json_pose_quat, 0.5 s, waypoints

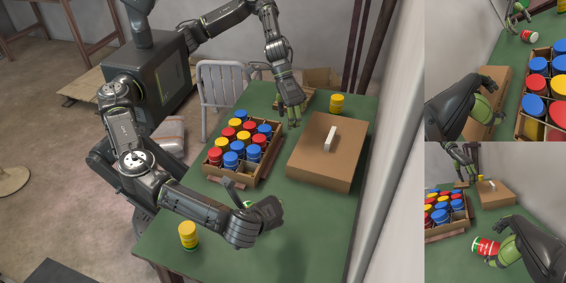R 533 -318 76, -46 37 -81, 62 78 1, 62, tips 15 8 125, 24 86 126, 7 85 125, -10 40 66, -21 39 60. L 509 36 120, 1 1 -100, -71 70 0, 56, tips 15 -11 125, 24 -82 126, 6 -82 125, -10 -41 66, -21 -39 60. Base. Camera 750 -857 821, -39 65 -65, 89 44 -10
{"right": {"position": [0.533, -0.318, 0.076], "rotation": [0.290, -0.312, -0.899, -0.105], "gripper": 0.062, "thumb": [0.015, 0.008, 0.125], "index": [0.024, 0.086, 0.126], "middle": [0.007, 0.085, 0.125], "ring": [-0.010, 0.040, 0.066], "little": [-0.021, 0.039, 0.060]}, "left": {"position": [0.509, 0.036, 0.120], "rotation": [0.006, -0.386, 0.923, 0.000], "gripper": 0.056, "thumb": [0.015, -0.011, 0.125], "index": [0.024, -0.082, 0.126], "middle": [0.006, -0.082, 0.125], "ring": [-0.010, -0.041, 0.066], "little": [-0.021, -0.039, 0.060]}, "base": [0.000, 0.000, 0.000]}

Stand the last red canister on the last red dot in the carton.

{"right": {"position": [0.533, -0.320, 0.030], "rotation": [0.294, -0.312, -0.897, -0.103], "middle": [0.007, 0.086, 0.125], "little": [-0.021, 0.039, 0.059]}}
